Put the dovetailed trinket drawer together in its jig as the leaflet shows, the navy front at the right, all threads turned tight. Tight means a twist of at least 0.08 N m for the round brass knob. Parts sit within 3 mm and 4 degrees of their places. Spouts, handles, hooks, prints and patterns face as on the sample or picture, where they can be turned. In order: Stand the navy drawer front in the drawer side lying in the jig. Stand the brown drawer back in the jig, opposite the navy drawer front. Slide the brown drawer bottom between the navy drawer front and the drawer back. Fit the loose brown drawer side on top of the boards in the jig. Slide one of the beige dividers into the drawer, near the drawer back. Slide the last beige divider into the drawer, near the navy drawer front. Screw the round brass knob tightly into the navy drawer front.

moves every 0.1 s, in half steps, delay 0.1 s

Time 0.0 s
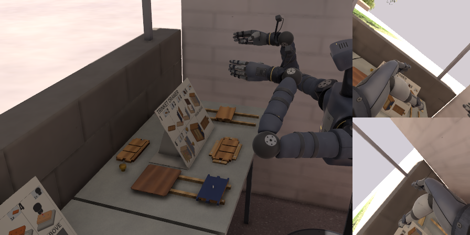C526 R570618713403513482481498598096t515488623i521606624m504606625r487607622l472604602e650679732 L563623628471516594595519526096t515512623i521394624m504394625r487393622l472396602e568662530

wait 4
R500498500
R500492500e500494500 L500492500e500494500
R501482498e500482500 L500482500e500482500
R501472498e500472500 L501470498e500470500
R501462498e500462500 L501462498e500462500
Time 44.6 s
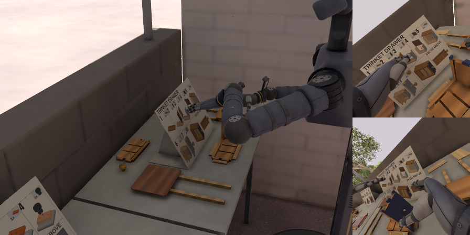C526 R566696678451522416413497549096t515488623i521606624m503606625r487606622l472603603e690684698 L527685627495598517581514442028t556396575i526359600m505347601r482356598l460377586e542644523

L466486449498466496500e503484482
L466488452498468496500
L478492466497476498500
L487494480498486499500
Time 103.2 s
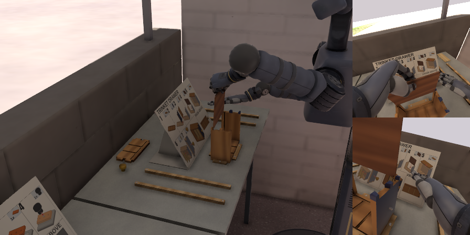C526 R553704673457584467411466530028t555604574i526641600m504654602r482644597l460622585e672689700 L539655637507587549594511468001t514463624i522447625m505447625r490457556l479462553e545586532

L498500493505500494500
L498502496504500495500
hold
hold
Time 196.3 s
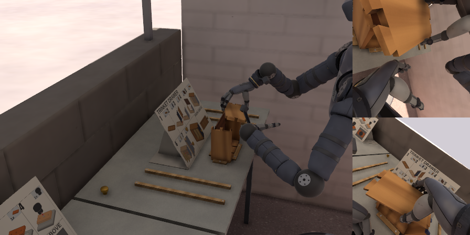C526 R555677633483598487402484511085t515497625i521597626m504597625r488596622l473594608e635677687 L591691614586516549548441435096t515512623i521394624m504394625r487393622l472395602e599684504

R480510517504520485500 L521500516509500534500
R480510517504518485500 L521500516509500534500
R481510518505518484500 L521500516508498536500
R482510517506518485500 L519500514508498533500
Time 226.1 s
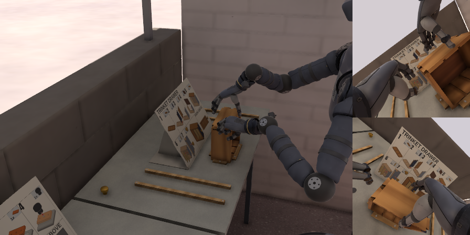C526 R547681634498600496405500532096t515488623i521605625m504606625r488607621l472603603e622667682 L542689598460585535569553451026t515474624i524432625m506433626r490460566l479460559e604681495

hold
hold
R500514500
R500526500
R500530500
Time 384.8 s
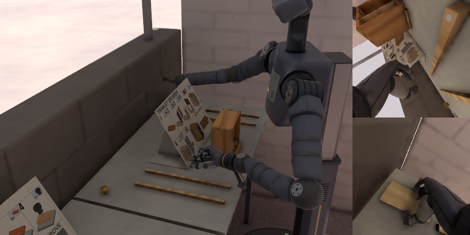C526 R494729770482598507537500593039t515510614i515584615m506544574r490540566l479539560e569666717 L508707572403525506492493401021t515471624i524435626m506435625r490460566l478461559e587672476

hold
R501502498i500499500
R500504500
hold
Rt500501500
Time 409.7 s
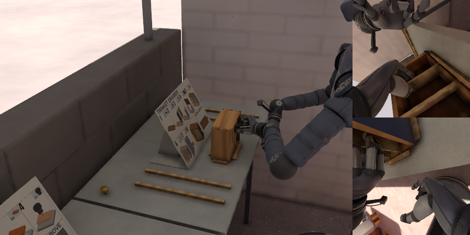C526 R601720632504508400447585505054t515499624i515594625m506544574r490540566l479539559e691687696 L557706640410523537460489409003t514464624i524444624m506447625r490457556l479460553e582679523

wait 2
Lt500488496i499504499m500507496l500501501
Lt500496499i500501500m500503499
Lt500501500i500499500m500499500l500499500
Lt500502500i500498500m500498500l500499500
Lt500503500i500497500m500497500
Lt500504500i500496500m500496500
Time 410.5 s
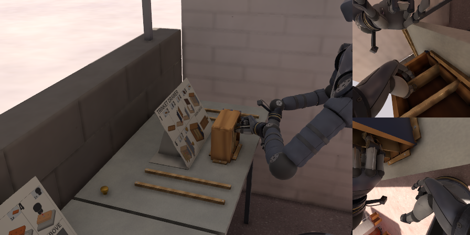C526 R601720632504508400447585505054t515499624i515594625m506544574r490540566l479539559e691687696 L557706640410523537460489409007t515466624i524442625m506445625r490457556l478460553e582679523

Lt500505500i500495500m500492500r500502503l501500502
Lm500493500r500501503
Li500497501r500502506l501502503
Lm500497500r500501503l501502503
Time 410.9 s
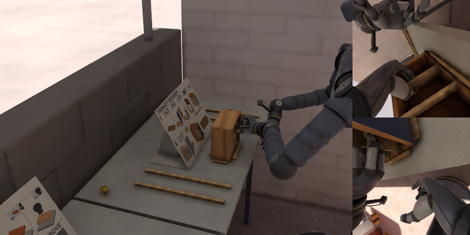C526 R601720632504508400447585505054t515499624i515594625m506544574r490540566l479539559e691687696 L557706640410523537460489409019t515471624i524437625m506437625r490458560l479461555e582679523

hold
Li500499500r500500502
Ll500499501
Lr500500502
Lr500500502l500499501
Lr500500502l500500501
Ll500500501
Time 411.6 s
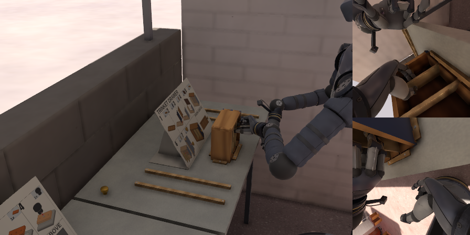C526 R601720632504508400447585505054t515499624i515594625m506544574r490540566l479539559e691687696 L557706640410523537460489409021t515471624i524435625m506435625r490459565l478461559e582679523

Lr500501501
Lr500501501
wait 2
Ri500501500
Rt500497500i500504500
Rt500493500i500508500
Rt500490499i500510499
Rt500492498
Rt500495499i500503499
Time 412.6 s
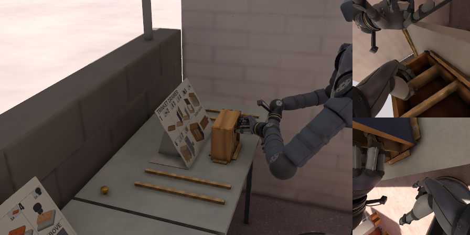C526 R601720632504508400447585505068t515491624i515604624m506544574r490540566l479539559e691687696 L557706640410523537460489409021t515471624i524435625m506435625r490460566l478461559e582679523

hold
hold
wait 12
R489470534515504506500t500510501i500495501 L514500495
R476440569530508510500t500517501i500488501 L527500490
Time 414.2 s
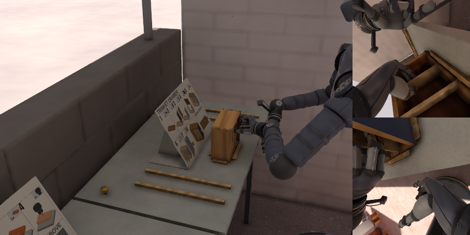C526 R601720632504508400447585505072t515488623i515605624m506544574r490540566l479539559e691687696 L557706640410523537460489409021t515471624i524435625m506435625r490460566l478461559e582679523

R473430580534508511500t500516501i500488501 L531500488
R473430577534508511500t500513500i500491499 L528498489
R473430577536508512500t500507500i500490499 L527492490
R471430576535506514500t500507500i500489500 L524480491
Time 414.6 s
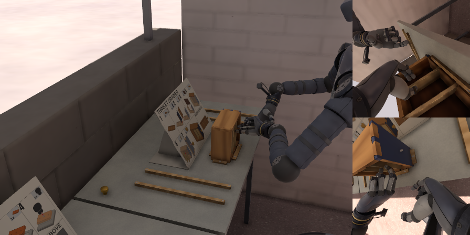C526 R595707649496533406441576529048t515505624i515591625m506544574r490540566l479539559e690677706 L564706638410523537460489409021t515471624i524435625m506435625r490460566l478461559e584681521

R471430576533506512500t500505500i500494500 L515466494
R473430577534508511500t500502500 L504454498
R473432577534508511500t500508500i500493500m500500499r500500499l500500499 L499450502
R474432575533508512500t500501500i500497500m500500501r499500500l500500501 L499450502
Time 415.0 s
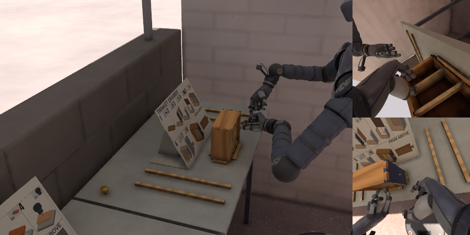C526 R588692667487556418437559551036t515512624i515582625m506544574r490540566l479539559e687667714 L567698637410523537460489409021t515471624i524435625m506435625r490460566l478461559e583679520

R475432574533508512500t501509499i501489499m500500498r500500498l500501499 L500450500
R473432572536506512500t500498500i499502500m500500501r500500501l500500501 L501450498
R472432574536506512500i499503500 L500450500
R472434574534508511500 L497448500e473470510
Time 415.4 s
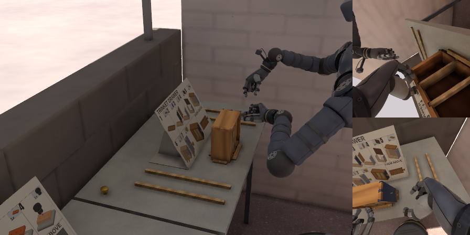C526 R582678684477574437436537567026t515518624i516574625m506544573r490540565l479539559e683659719 L567687637410523537460489409021t515471624i524435625m506435625r490460566l478461559e579675521

R472434574533508512500 L500448500e474468511
R472434574533508512500 L500450500e480474510
R475434574536508512500 L500450500e482478511
R474438568533508512500 L500452500
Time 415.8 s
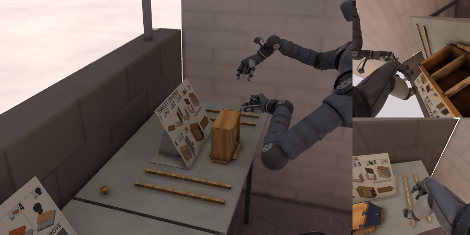C526 R575663702467585460438512578033t515514624i515580625m506544575r490540566l478539560e679653722 L567676637410523537460489409021t515471624i524435625m506435625r490460566l478461559e573669524

R481458548524506508500 L500466500
R490478527512504504500 L500480500
R496490509506502502500
hold
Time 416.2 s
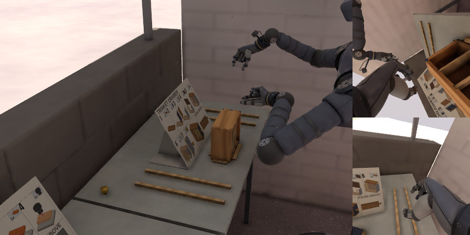C526 R571654714460589477441494581033t515514624i515580625m506544575r490540566l478539560e675650723 L567668637410523537460489409021t515471624i524435625m506435625r490460566l478461559e571666525

R501500498
hold
hold
hold
hold
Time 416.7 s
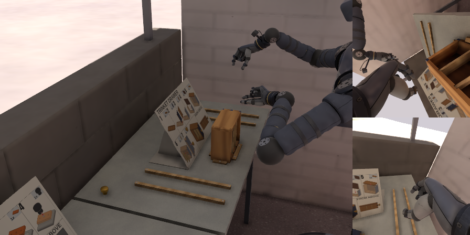C526 R571653714460589479442493581033t515514624i515580625m506544575r490540566l478539560e675650723 L567668637410523537460489409021t515471624i524435625m506435625r490460566l478461559e571666525

R501502498
hold
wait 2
B501500502
B505500510
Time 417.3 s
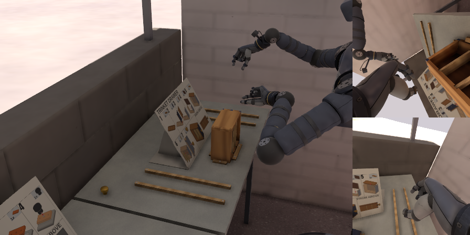C526 R571653714460589479442493581033t515514624i515580625m506544575r490540566l478539560e675650723 L567668637410523537460489409021t515471624i524435625m506435625r490460566l478461559e571666525

R498500499 B511500521
B517500531
R491502496 B523501541
L494502498 B528501550
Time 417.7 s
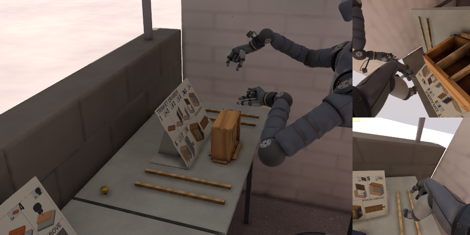C526 R557653708461589476436493577033t515514624i515580625m506544575r490540566l478539560e655650724 L559668631407523530467489406021t515471624i524435625m506435625r490460566l478461559e570666518

R495500496500498500500 B531502557
B535502563
B538502568
B540503572
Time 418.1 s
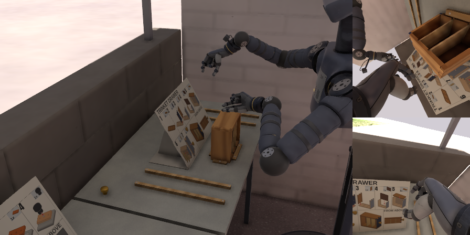C526 R527653691466589469424493565033t515514624i515580625m506544575r490540566l478539560e626650723 L541668615404523515482489402021t515471624i524435625m506435625r490460566l478461559e570666507

B542503577
R498500496 L499500494 B543503576
B542503575
B541503575
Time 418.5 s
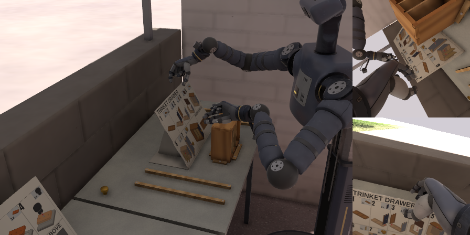C526 R488653658474589462411493546033t515514624i515580625m506544575r490540566l478539560e577650712 L519668587403523493505489401021t515471624i524435625m506435625r490460566l478461559e573666489

L503498500 B540503572
B537503567
B534502561
B530502553
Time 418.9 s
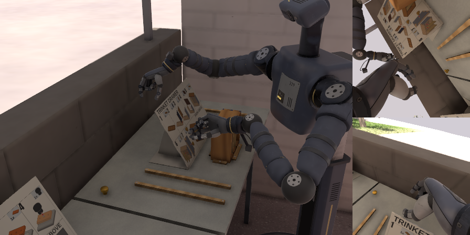C526 R459654618483589457403493524033t515514624i515580625m506544575r490540566l478539560e534650691 L506668556407523471527489404021t515471624i524435625m506435625r490460566l478461559e580665473

L503498502 B526502546
R505498504 B521501537
B515501526
R504498505 L502498504 B510501517
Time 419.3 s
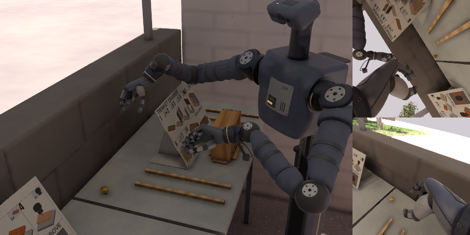C526 R446654589489589455401493510033t515514624i515580625m506544575r490540566l478539560e509650673 L501668534412523458541489409021t515471624i524435625m506435625r490460566l478461559e587665463

R504498508 L502498507 B504501508
hold
hold
hold
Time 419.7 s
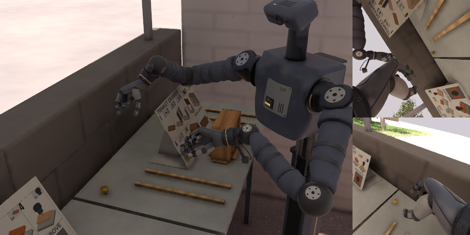C526 R443654584491589455400493507033t515514624i515580625m506544575r490540566l478539560e504650669 L500668531414523455544489411021t515471624i524435625m506435625r490460566l478461559e587666462

hold
R498500496
hold
R502498501500502500500
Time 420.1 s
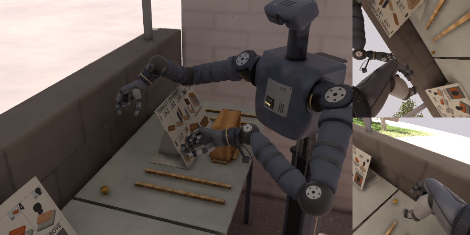C526 R444653583491589455400493507033t515514624i515580625m506544575r490540566l478539560e504650669 L500668531414523455544489411021t515471624i524435625m506435625r490460566l478461559e588666462

hold
R500500500
hold
R501500498e500478513
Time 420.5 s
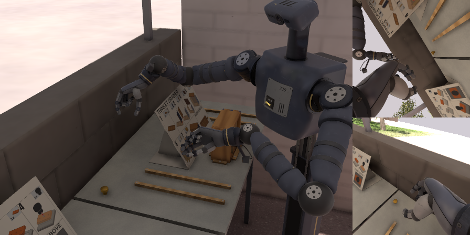C526 R444653583490589455401493508033t515514624i515580625m506544575r490540566l478539560e504650669 L500668531414523455544489411021t515471624i524435625m506435625r490460566l478461559e588666462

Re499452522
Re501448526
R500498503e502450521
Re502456517
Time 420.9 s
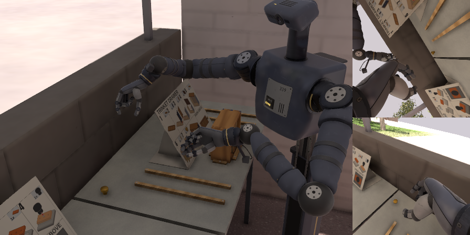C526 R444653583490589455401493508033t515514624i515580625m506544575r490540566l478539560e504642672 L500668531414523455544489411021t515471624i524435625m506435625r490460566l478461559e588666462

Re504462515
Re503464512
Re501462508
Re501464506
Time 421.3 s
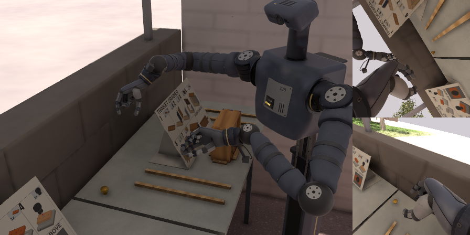C526 R444653583490589455401493508033t515514624i515580625m506544575r490540566l478539560e505631676 L500668531414523455544489411021t515471624i524435625m506435625r490460566l478461559e588666462

Re502470507
Re500470503
Re502474504
Re502474504 Le501496498
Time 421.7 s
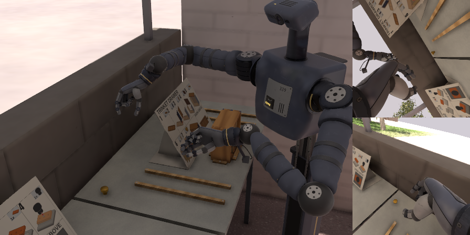C526 R444653583490589455401493508033t515514624i515580625m506544575r490540566l478539560e505626677 L500668531414523455544489411021t515471624i524435625m506435625r490460566l478461559e588666462

Re503472502 Le498498499
Re502474501 Le498502499
Re503472500
Re501476498
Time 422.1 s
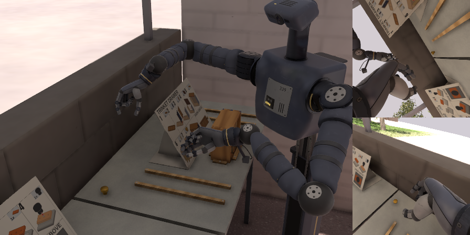C526 R444653583490589455401493508033t515514624i515580625m506544575r490540566l478539560e506620678 L500668531414523455544489411021t515471624i524435625m506435625r490460566l478461559e588665462

Re503472500
hold
hold
hold
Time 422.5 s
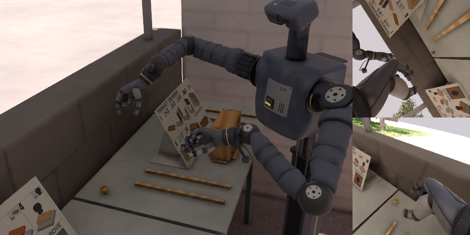C526 R444653583490589455401493508033t515514624i515580625m506544575r490540566l478539560e506615678 L500668531414523455544489411021t515471624i524435625m506435625r490460566l478461559e588665462

hold
R483536482508500499500e479488474
R467574468517502498500
R458588459519502494500
R458588459519502494500
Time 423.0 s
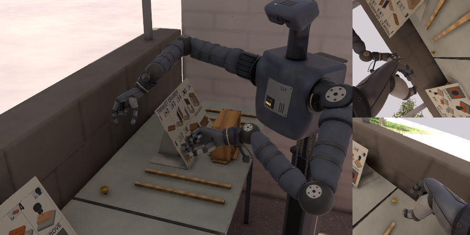C526 R439664579492592462400494508033t515514624i515580625m506544575r490540566l478539560e501613672 L500668531414523455544489411021t515471624i524435625m506435625r490460566l478461559e588665462

R460584463520502497500
R464584465520502497500
R465584464520502497500e463516412
R462586461520502497500e468520409
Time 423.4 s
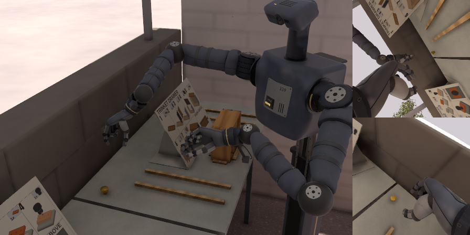C526 R430683571495597477400497508033t515514624i515580625m506544575r490540566l478539560e491616654 L500668531414523455544489411021t515471624i524435625m506435625r490460566l478461559e587665462

R460586460518502496500e473530405
R462586461518502496500e479536402
R462584464520502497500
R464580465520502497500
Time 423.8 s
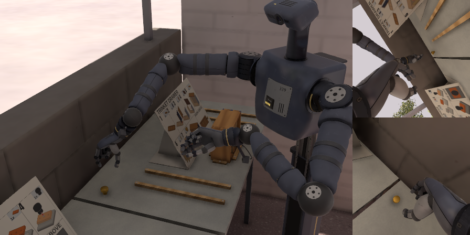C526 R421705562499600493400499509033t515514624i515580625m506544575r490540566l478539560e485625627 L500668531414523455544489411021t515471624i524435625m506435625r490460566l478461559e588665462

R475558474512502497500
R486530485506500499500
R492510497
R499502502
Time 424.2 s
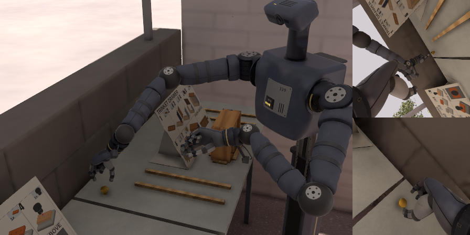C526 R417714558501600500400501509033t515514624i515580625m506544575r490540566l478539560e485631617 L500668530414523455544489411021t515471624i524435625m506435625r490460566l478461559e588665462

hold
hold
R503522500t500503500i500497500
R506542499t501506500i501495500m500500499r500500499l500500499
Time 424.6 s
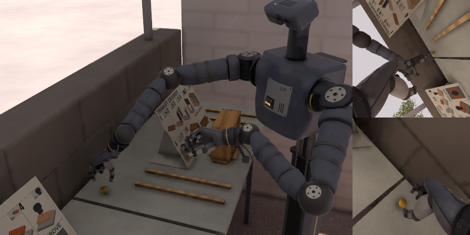C526 R417716559500600500400500509033t515514624i515579625m506544575r490540566l478539560e485633616 L500668531414523455544489411021t515471624i524435625m506435625r490460566l478461559e588665462

R504542501t500502500i500498500m500500499r500500499l501500500
R502530501t500507499i501493499l500500499
R500524500t500499500i500501500m500500501r500500501l501500500
R501520498m500500501
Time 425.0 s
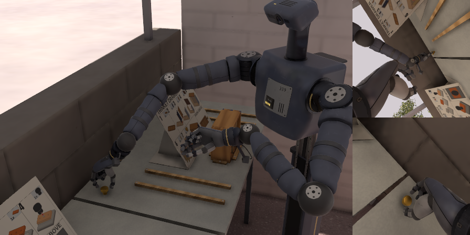C526 R417724559500600500400500509024t515520624i515574625m506544574r490540566l479539559e486638614 L500668531414523455544489411021t515471624i524435625m506435625r490460566l478461559e588665462

R500510500
R500504500
hold
hold
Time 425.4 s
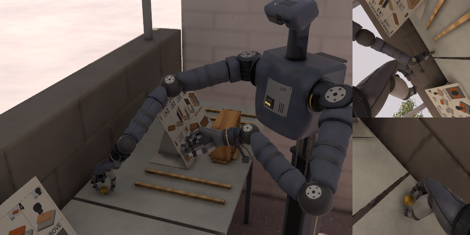C526 R417725559500600500400500510029t515517624i515577625m506544575r490540566l479539559e486639613 L500668531414523455544489411021t515471624i524435625m506435625r490460566l478461559e588665462

Rt500504500i500496500
Rt500505500
Ri500496500
Rt500504500i500496500
Rt500504500i500496500
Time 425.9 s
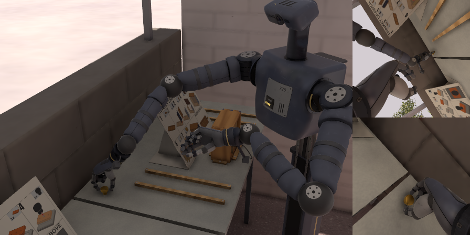C526 R417725559500600500400500509023t515521624i515574625m506544575r490540566l479539559e486639613 L500668531414523455544489411021t515471624i524435625m506435625r490460566l478461559e588665462

Ri500496500
Rt500504500i500496500
Rt500504500i500496500
Rt500504500i500496500
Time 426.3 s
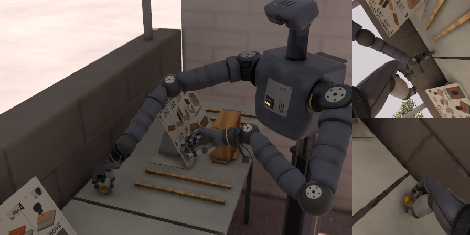C526 R417725559500600500400500509016t515526625i515569626m506544575r490540566l479539559e486639613 L500668531414523455544489411021t515471624i524435625m506435625r490460566l478461559e588665462

Rt500503499i500496499m500500499r500500499
Rt500511497i501489497m500500497r500500497l500501498
Rt501518495i502482495l500500497
Rt501519494i502482494m500500497r500500497
Rt502520494i503481494m500500497r500500497l501500497
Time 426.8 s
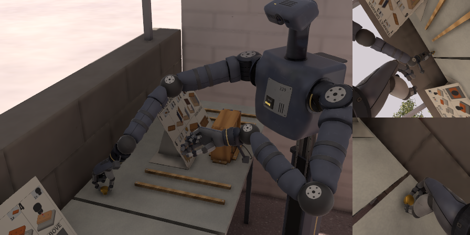C526 R417725559500600500400500509014t515527624i515567625m506544572r490540564l479539558e486639613 L500668531414523455544489411021t515471624i524435625m506435625r490460566l478461559e588665462

Rm500500497r500500497
Rm500500497r500500497l501501498
Rm500500497r500500497l500500498
hold
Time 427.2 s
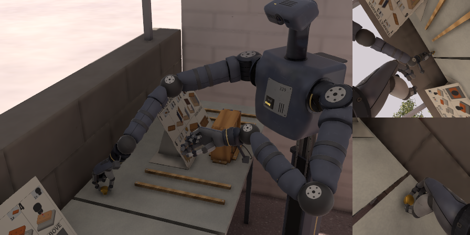C526 R417725559500600500400500510013t515527624i516567625m506544569r490540561l479539555e486639613 L500668531414523455544489411021t515471624i524435625m506435625r490460566l478461559e588665462

Rm500500497r500501497l500500498 Lt500504502i500494502m500504498
Lt500516503i498481503m499515486
Rm500500497l500501499 Lt500530501i495468500m499523467
Lt500534498i495467497m500518460
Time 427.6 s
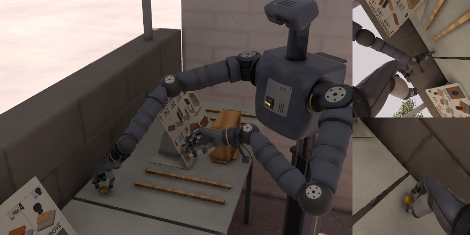C526 R417725559500600500400500510013t515527624i516567625m506544565r490541557l479540552e486639613 L500668531414523455544489411031t514481626i523423628m505445616r490460566l478461559e588665462

Rm500501498r499501499l500501499 Lt501526496i494477495m501507468
Li496490497
Li497498499m501500494
Rr500501499l500501499 Lm500499496
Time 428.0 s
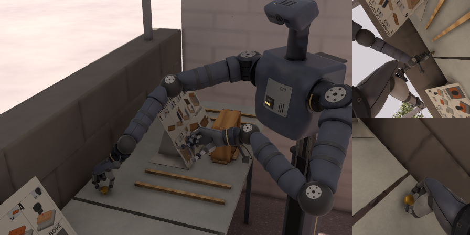C526 R417725559500600500400500510014t515527624i516567625m506545563r490542557l478541551e486639613 L500668531414523455544489411068t515511623i516397625m506458578r490460566l478461559e588665462

hold
hold
hold
Lm500500499
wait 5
R500480500e496480502 L495498496514494498500
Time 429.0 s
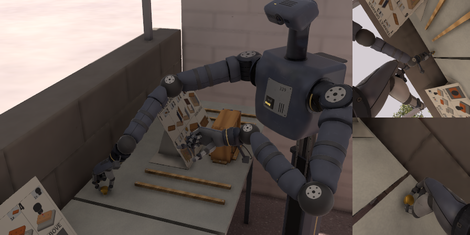C526 R417725559500600500400500510014t515527624i516567625m506545563r490542556l478542551e486639613 L500668531414523455544489411071t515512623i515395624m506457574r490460566l478461559e588665462

R503460500 L489496494528490493500
R508450499498500499500 L488496493533488492500
R517450500494500498500 L487496490533486492500
R534450498486498495500 L487496490532486494500
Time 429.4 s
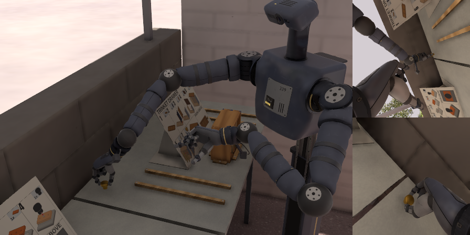C526 R419717558501600498400501509014t515527624i516567625m506545563r490542556l478542551e485634616 L498668529419536454551505414071t515512623i515395624m506457574r490460566l478461559e588667463

R550456497480498490500 L488496493530488493500
R557460498477498490500 L488496493532488491500
R558462496477496490500e503478562 L487494490533488492500
R559464494476496489500e505478556 L487496490532488494500
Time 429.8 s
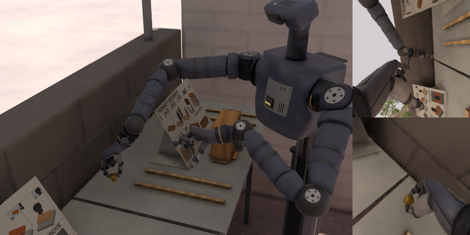C526 R430707557506598483401507507014t515527624i516567625m506545563r490542556l478542551e485627629 L495668527426552458559522423071t515512623i515395624m506457574r490460566l478461559e587670466

R559464494476496489500 L487496490532486494500
R558462496476496489500t503520494r500501500 L487494490532486494500
R558464496476496489500 L487496490530488493500
R558462496476496489500 L487496490530488493500
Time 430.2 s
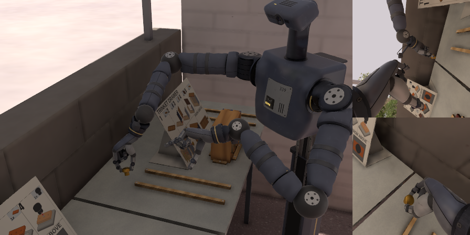C526 R443699555514593466401516502014t516527624i516567625m506545563r490543556l478542551e487624642 L492667526433566465568536436071t515512623i515395624m506457574r490460566l478461559e587673468

R558462493476496489500 L486496489533488492500
R558464493476496489500 L488498489533488492500
R559466494477496490500e514496541 L488498489532486494500
R559466494477496490500e517494540 L488498489532486494500
